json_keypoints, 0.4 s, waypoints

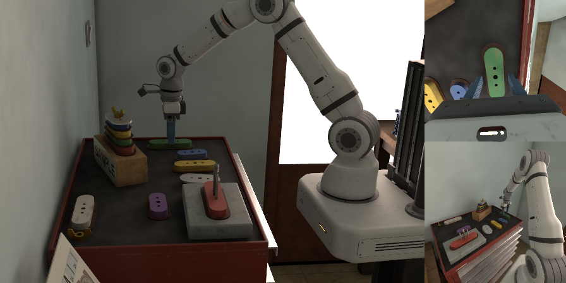R 497 -356 994, 0 0 -100, -5 -100 0, 58. Base. Camera 691 1250 1568, -19 -92 -34, -98 19 3
{"arm": {"points": [496.6, -355.4, 1114.2, 499.2, -316.9, 994.1, 495.1, -394.4, 994.3]}, "base": [0.0, 0.0, 0.000]}

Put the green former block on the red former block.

{"arm": {"points": [496.7, -354.8, 1099.2, 499.2, -316.4, 979.1, 495.5, -393.9, 979.4]}, "base": [0.1, 0.0, 0.000]}
